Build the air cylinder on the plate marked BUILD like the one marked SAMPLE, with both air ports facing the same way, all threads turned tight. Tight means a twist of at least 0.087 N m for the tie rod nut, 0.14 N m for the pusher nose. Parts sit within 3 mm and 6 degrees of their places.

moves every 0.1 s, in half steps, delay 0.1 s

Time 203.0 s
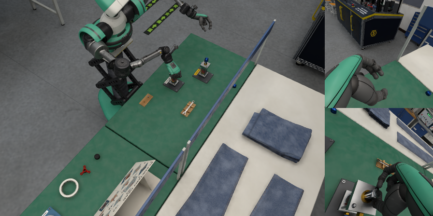C557 R529863551500600501569500428000t516535606i520555607m506545563r490543556l478542551e445802516 L589827638543567439419500442030t515476624i524431625m506430625r490460566l479460559e496791719

R502492504500440500500t501497501i502502500
R501492502500424500500t500497500i501503500m500500501
R501494502501416502500t500497500i499507500m500499505r500500503l500499501e458492465
R503496501503410501500t500499500i497506501m500498507r500498506l501498505
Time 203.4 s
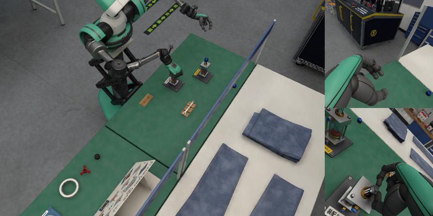C557 R530862552499600500592500460004t517532606i524557608m506545563r490543556l478542551e439800511 L589827638543567439419500442030t515476624i524431625m506430625r490460566l479460559e496791719

R504498500502408499500i496504500m500498508r500496505l501499504e475494481
R503500501502412499500i496501500m500500506r500498505l500499503
R503498501502416499500i498500500m500501504r500500502l501498503
R503500501502418499500i498500500r500500502
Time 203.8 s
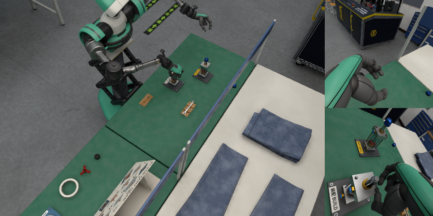C557 R530861552499600499595501533007t517531606i519562608m506543572r490540563l478540555e434800507 L589827638543567439419500442030t515476624i524431625m506430625r490460566l479460559e496791719

R503502501502418499500i499500500r500500502l501499502
R501506502502420499500m500500501r500500502l500500501e531532527
R501510502502426499500r500500502
R501508502499446498500l500501501
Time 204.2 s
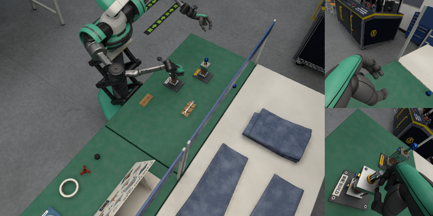C557 R531862552500600500560500580007t517531606i518563608m506544574r490541565l479538558e440807512 L589827638543567440419500442030t515476624i524431625m506430625r490460566l479460559e496791719

R498504501499474498500
Rl500501501
hold
Rl500500501
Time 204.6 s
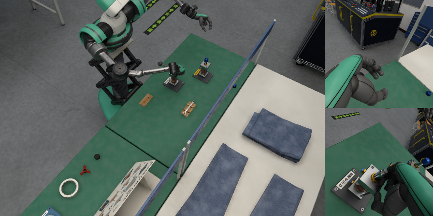C557 R531863552500600500545500589007t517531606i518563608m506544574r490540566l479539559e442809514 L589827638543567439419500442030t515476624i524431625m506430625r490460566l479460559e496791719

hold
Rt500503500i500497500
Rt501505500i501495500
Ri500499500
Rt500503500i500502500
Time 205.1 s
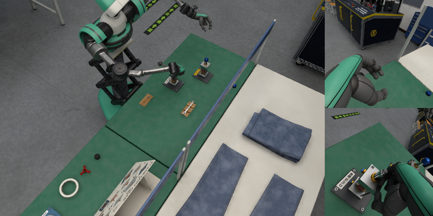C557 R531863552500600500545500589004t517533606i518561608m506544574r490540566l479539560e442809514 L589827638543567439419500442030t515476624i524431625m506430625r490460566l479460559e496791719

Rt500498499i500499499
Rt500501498i501495498m500500499r500500498l500500499
Rm500500497r500500497l500501498
Ri501496499l501500497
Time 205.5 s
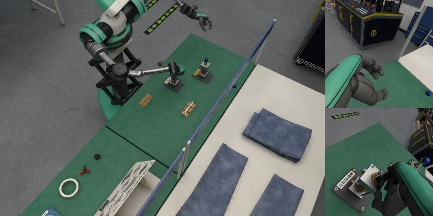C557 R531863552500600499545500589001t518535605i519558607m506544574r490540565l478539559e441809514 L589827638543567439419500442030t515476624i524431625m506430625r490460566l479460559e496791719

Rt500502500i500497500m500500497r500500497l501500497
Rm500500497r500501498l500501498
R500500500500504500500t500504499i500496499r500501498
R502500499501522502500t501505498i501495498m500500498r500501498l500501499
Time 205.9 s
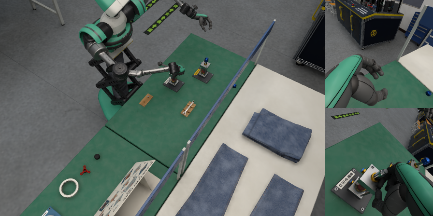C557 R531863552500600500545500589000t517535606i519557607m506544570r490540562l479539556e442809514 L589827638543567439419500442030t515476624i524431625m506430625r490460566l479460559e496791719

R501502497501544502500t501506497i501494497m500500498l500500499
R501502497500560500500t501507497e469476471
R499502498500570500500i501493497r500500499l500500499
R497502499500574500500t501508496i501493496m500500499
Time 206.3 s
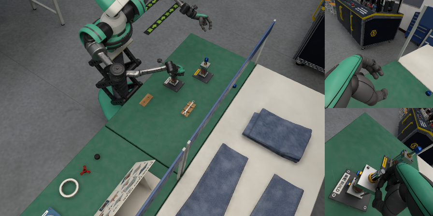C557 R531863552499600500573501568000t517535606i519556607m507544567r490541560l478540555e436804508 L589827638543567439419500442030t515476624i524431625m506430625r490460566l479460559e496791719

R497504499500576500500e485470488
R496502502500580500500t503510496i502492496m500500498r499501498l500501499e493488495
R496502502498582501500
R496502502498584501500t504510495i502491495m500501498l500501498
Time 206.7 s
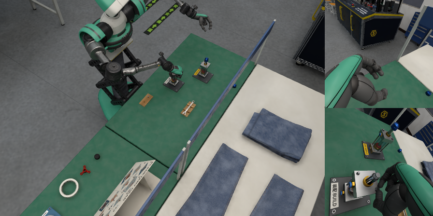C557 R531863551500600501599500516000t515536606i519556607m507544566r490542559l478541554e434800507 L589827638543567439419500442030t515476624i524431625m506430625r490460566l479460559e496791719

R496504502498584501500
R496504502499580498500t504511494i501489494m500501499r500501499
R496504502497574499500e539502532
R498504501498566501500
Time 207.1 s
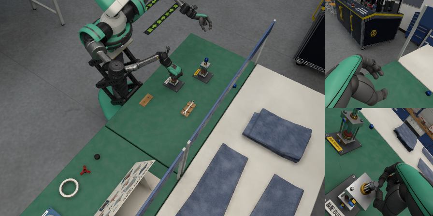C557 R530863551500600501593500464000t516536606i520556607m507545564r490542558l478542552e438800510 L589827638543567439419500442030t515476624i524431625m506430625r490460566l479460559e496791719

R498504501499558503500t504512494m500500499r500500498l501500499
R501504502499538503500
R501504502499516503500
hold
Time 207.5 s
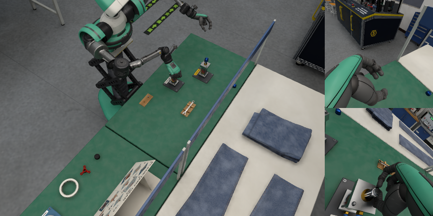C557 R529863551500600500571500430000t516536606i521556607m507545564r490543556l478542551e445801516 L589827638543567439419500442030t515476624i524431625m506430625r490460566l479460559e496791719

hold
R503502501t504510495m500500499
R503498501500496500500t502504498i500496498
R503494501500474500500t500499500i500501500m500500501
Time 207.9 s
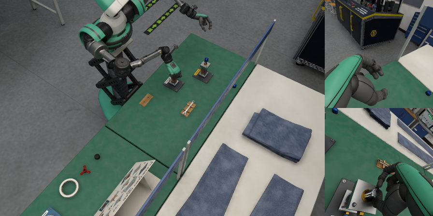C557 R529863551500600500571500429000t516536606i521556608m507545563r490543556l478541551e445801516 L589826638543567439419500442030t515476624i524431625m506430625r490460566l479460559e496791719

R504492503501446502500m500500501e473488473
R504490503501426502500t500498500i500503500e462486465
R501492502500416500500t500497500i500505500m500500501r500500501l500500501e460492466
R501496502500410500500t501497500i499506500m500499505r500500503l500500503e463498472
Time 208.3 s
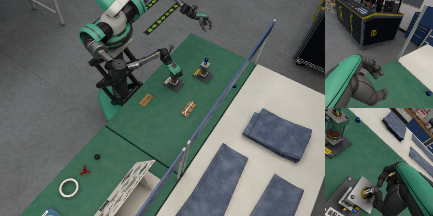C557 R530862552499600501590501457001t516535606i521557608m507545564r490543556l478541551e440799511 L589827638543567439419500442030t515476624i524431625m506430625r490460566l479460559e496791719

R503500501501408502500i498504500m500500506r500499503l500499503
R503500501502412499500m500500506r500498506l501498505e483498488
R502498499502416499500i498501500m500500505r500499504l500499503
R504498498502418499500m500499504r500500504l500500503
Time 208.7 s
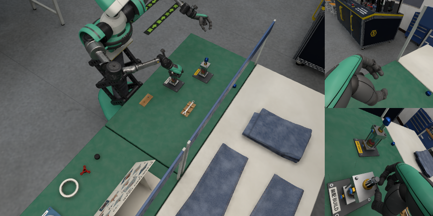C557 R530861552499600499595501530006t517532606i519562607m507545570r490541561l478540556e434799507 L589827638543567439419500442030t515476624i524431625m506430625r490460566l479460559e496791719

R503502501502418499500m500499503r500500502l500500502
R501506502502420499500r500500502
R501508502500426500500r500500502
R501508502500440500500r500500502l501500501
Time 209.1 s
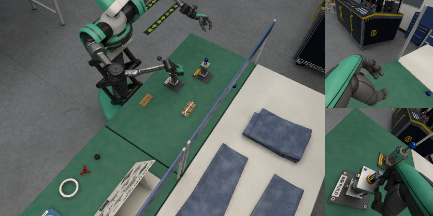C557 R531862552500600500562500578006t517532606i518563608m507543574r490541564l478540558e439808512 L589827638543567440419500442030t515476624i524431625m506430625r490460566l479460559e496791719

R500504500500468500500
R498502501500490500500r500499501
Rl500499501
hold
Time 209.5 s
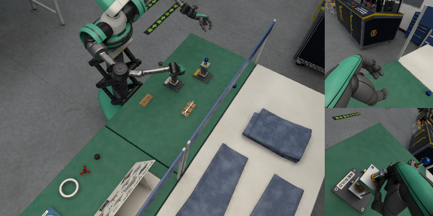C557 R531863552499600500544500590006t517532606i518563608m507543574r490541566l479540559e442809514 L589827638543567439419500442030t515476624i524431625m506430625r490460566l479460559e496791719

R499500498500512500500e493492490
R499500498499536498500i499499500
R497498499499546498500
R496498502502528499500
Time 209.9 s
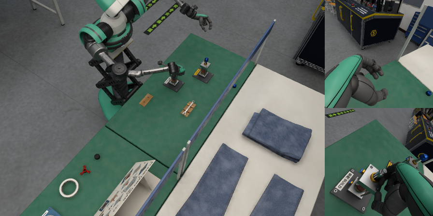C557 R531863552500600500555501583006t517532606i518563607m507543574r490540566l478539560e440808512 L589827638543567439419500442030t515476624i524431625m506430625r490460566l479460559e496791719

R500498500
hold
hold
Rt500504500i500496500
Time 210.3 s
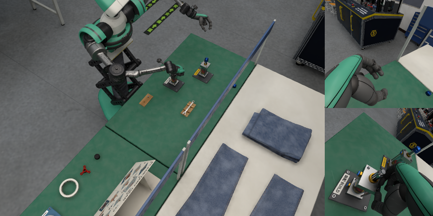C557 R531863552500600500565500576006t517532606i518562608m507543574r490540566l478539560e437807510 L589827638543567439419500442030t515476624i524431625m506430625r490460566l479460559e496791719

Ri501495500
hold
Rt501498500i501495500
Ri500495500
